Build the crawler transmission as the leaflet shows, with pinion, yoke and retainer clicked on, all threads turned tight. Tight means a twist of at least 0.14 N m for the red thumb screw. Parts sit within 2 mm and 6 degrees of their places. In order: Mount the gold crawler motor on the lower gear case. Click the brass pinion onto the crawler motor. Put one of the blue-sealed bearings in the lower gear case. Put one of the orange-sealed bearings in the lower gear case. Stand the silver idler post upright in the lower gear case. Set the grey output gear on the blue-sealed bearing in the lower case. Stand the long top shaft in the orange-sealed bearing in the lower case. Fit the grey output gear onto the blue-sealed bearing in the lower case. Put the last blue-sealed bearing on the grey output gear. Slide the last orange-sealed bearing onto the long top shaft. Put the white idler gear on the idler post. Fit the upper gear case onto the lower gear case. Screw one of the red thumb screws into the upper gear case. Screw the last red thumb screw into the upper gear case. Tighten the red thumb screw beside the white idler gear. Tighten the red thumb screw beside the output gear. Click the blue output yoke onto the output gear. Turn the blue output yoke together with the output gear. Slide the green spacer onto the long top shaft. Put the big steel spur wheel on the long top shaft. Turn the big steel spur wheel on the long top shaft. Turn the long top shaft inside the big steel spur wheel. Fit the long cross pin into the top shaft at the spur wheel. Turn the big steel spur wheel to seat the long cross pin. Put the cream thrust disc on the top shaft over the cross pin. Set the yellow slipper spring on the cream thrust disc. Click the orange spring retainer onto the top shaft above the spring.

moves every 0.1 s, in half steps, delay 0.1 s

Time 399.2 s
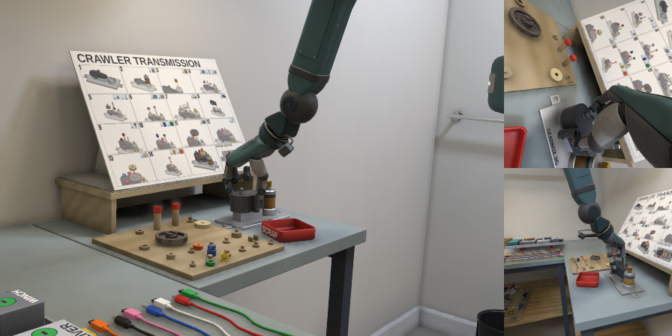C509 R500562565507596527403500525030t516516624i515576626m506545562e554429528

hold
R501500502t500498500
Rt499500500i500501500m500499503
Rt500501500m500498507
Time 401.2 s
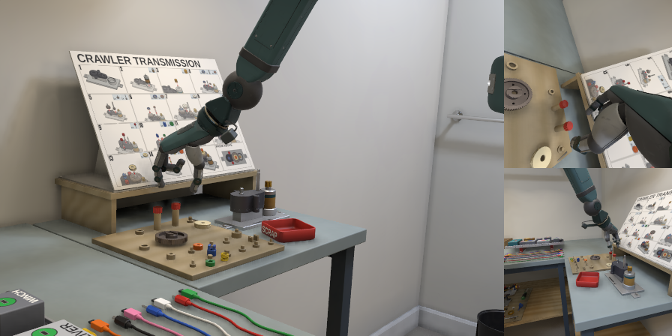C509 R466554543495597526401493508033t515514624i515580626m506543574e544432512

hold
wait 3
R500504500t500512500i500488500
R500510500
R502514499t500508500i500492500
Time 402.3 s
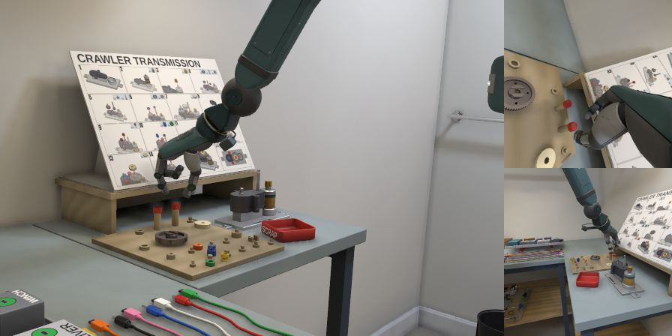C509 R466557543495597526401493508015t515526624i515567625m506543574e544435513

R500512500t500501500i500497500m499500500
R500514500i499504501m500500501
R500514500
R500512500
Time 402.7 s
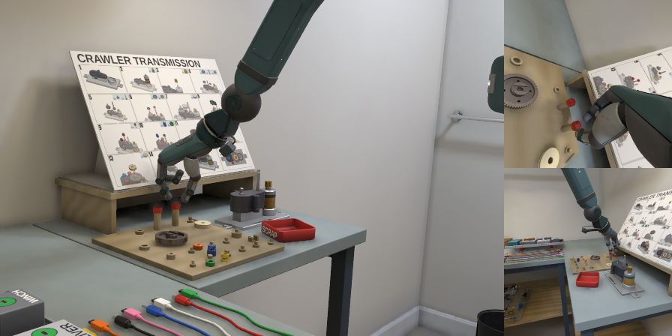C509 R466560543495597526401493508011t515528624i515564625m506543574e543438513

R500512500
R500512500
R500512500
R500508500
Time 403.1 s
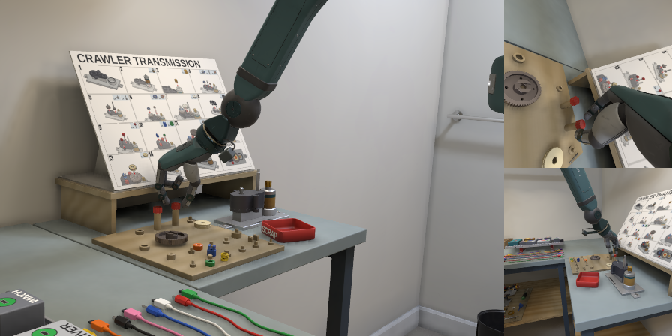C509 R466563543495597526401493508012t515528624i515566625m506544574e542440513

hold
hold
hold
Rt500504500i500495500
hold
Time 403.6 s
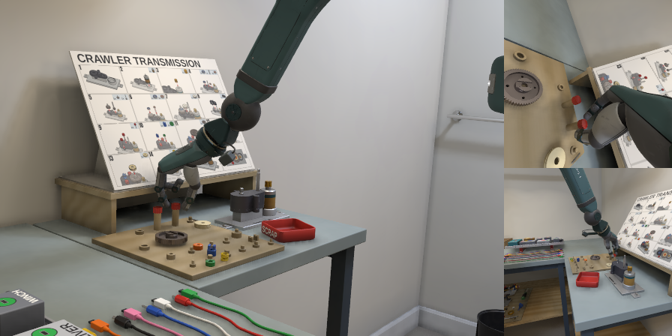C509 R466563543495596526401493508011t515528624i515565626m506544574e542440513

Rt500504500i501495500
Rt500503500i501494500
Rt500499500i500498500
Rt500504499i500495498m500500499
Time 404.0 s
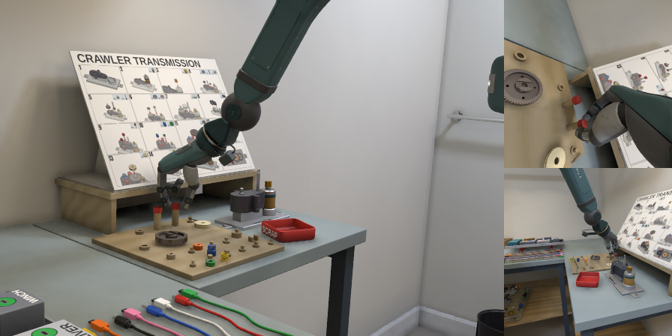C509 R466563543495596526401493508007t515530624i516561626m506544574e542440513

Rt500509497i501491496m500500497
Rt501513496i502488496
R500492500m500500497
R500480500m500500497
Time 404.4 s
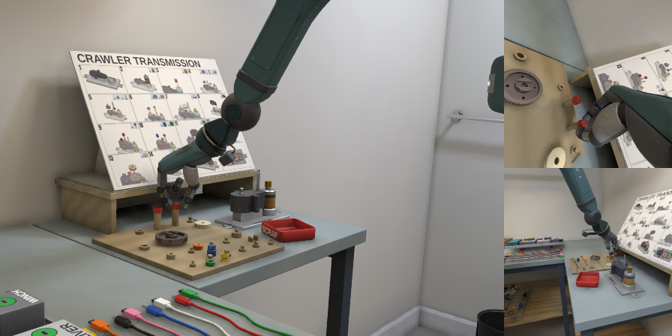C509 R466563543495597526401493508005t515532624i516559625m507544571e542440513

R499468498m500500497
R499464498m500500497
R502464499m500500497
R500466500
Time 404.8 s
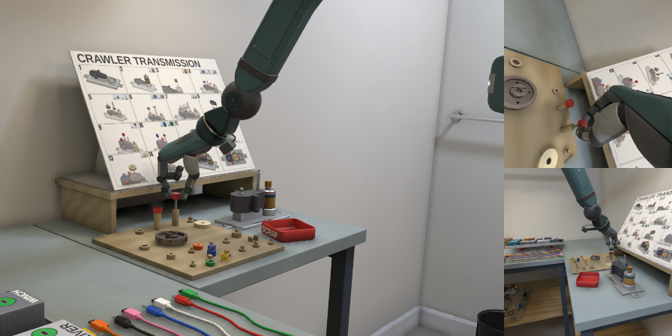C509 R466556543495596526401493508005t515532624i516559625m507544568e544434512

R500474500m500500497
hold
R500496500m500500497
hold
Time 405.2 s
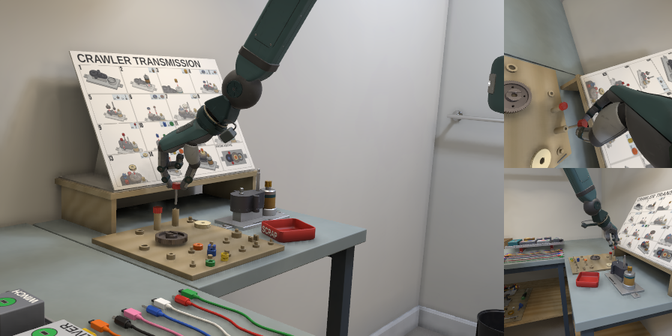C509 R466553543495597526401493508005t515532624i516559625m507544564e545431512

hold
R510482510m500501499
R524466523500504500500
R542450541500510500500
R559448555500514500500
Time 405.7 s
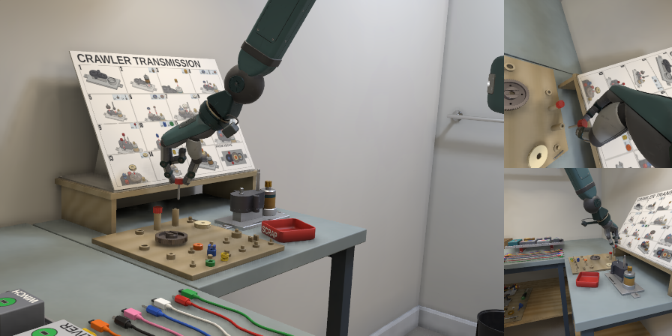C509 R469548546496596526401493510005t515532624i516559625m507545563e548425514

R572462566500516500500
R579482571500518500500
R577504572500518500500
R571520569500516500500
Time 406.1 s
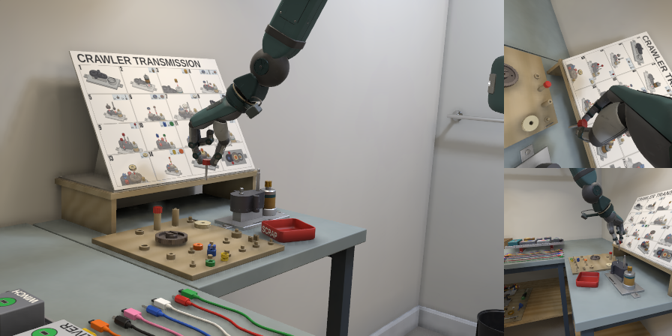C509 R484542559498596526403492522005t515532624i516559625m507545563e555418520

R557528556501514497500
R541526539500510500500
R527520524500506500500
R515512515
